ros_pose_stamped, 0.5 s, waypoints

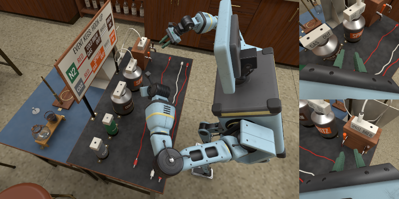R 562 -360 200, 66 30 -69, 61 -75 26, 30. L 565 42 200, 53 -48 -70, -79 -59 -19, 30. Base. Camera 365 616 988, 16 -54 -83, -96 -28 0
right_pose: {position: {x: 0.5623, y: -0.3600, z: 0.2000}, orientation: {x: -0.849, y: -0.352, z: -0.393, w: 0.012}}
right_gripper: {position: 0.0295}
left_pose: {position: {x: 0.5649, y: 0.0416, z: 0.1997}, orientation: {x: 0.809, y: -0.444, z: 0.375, w: 0.089}}
left_gripper: {position: 0.0295}
base: {forward: 0.0000, left: 0.0000, turn_left: 0.000}

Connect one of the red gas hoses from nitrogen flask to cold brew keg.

right_pose: {position: {x: 0.5244, y: -0.3912, z: 0.1505}, orientation: {x: -0.823, y: -0.537, z: -0.183, w: -0.034}}
left_pose: {position: {x: 0.5283, y: 0.2157, z: 0.1528}, orientation: {x: 0.795, y: -0.579, z: 0.182, w: 0.015}}
base: {forward: 0.0000, left: -0.0001, turn_left: 0.000}
